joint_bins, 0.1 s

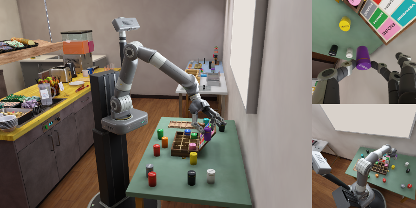R joints 2 16 19 107 -42 39 -34, 676 103 234, 50 -8 -87, 41 90 16, 38, tips 0 -33 176, 30 97 175, 0 28 177, -30 99 175. Torso joints 754. Base. Camera 1391 -1097 864, -64 70 -33, 74 67 -3

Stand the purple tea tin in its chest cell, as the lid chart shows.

112 123 124 135 114 143 164 39 128 128 128 128 128 128 128 128 128 128 128 128 128 128 128 128
